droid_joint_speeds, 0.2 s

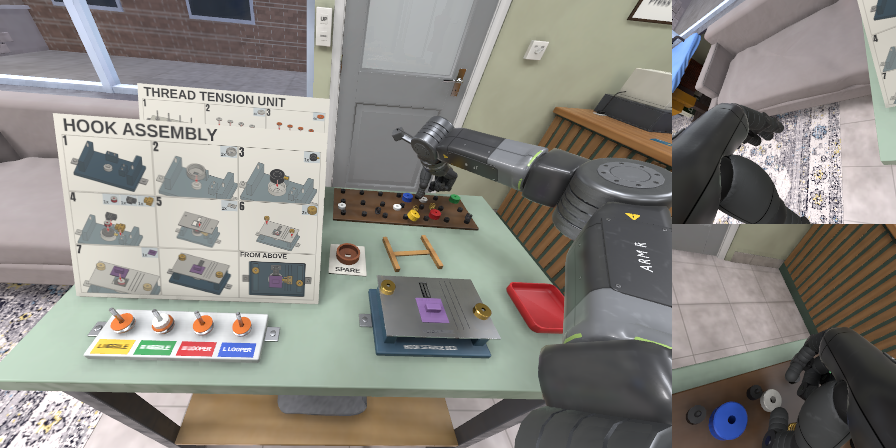R joints 122 63 -120 72 -115 81 -92, 551 -596 29, 0 0 -100, 22 -97 0, 16, tips 17 25 107, 17 68 108, 6 43 74, -10 40 66, -21 39 60. L joints 132 68 -67 100 92 -109 32, 418 369 313, 0 0 -100, -100 0 0, 96, tips 15 12 123, 21 -106 124, 4 -106 125, -13 -107 122, -28 -104 102. Torso joints 185. Base. Head -29 32. Camera 152 -44 416, 65 -41 -64, -48 -88 8

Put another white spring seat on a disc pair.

[-0.01, -0.01, 0.00, 0.01, 0.00, 0.01, 0.02, 0.83, 0.000, 0.000, 0.000, 0.000, 0.000, 0.000, 0.000, 0.000, 0.000, 0.000, 0.000, 0.000, 0.000, 0.000, 0.000, 0.00, 0.00, 0.00, 0.00, 0.00, 0.00, 0.00, 0.00, 0.000, 0.000, 0.000, 0.000, 0.000, 0.000, 0.000, 0.000, 0.000, 0.000, 0.000, 0.000, 0.000, 0.000, 0.000, 0.000, 0.000, 0.000, 0.00, 0.00, 0.00]
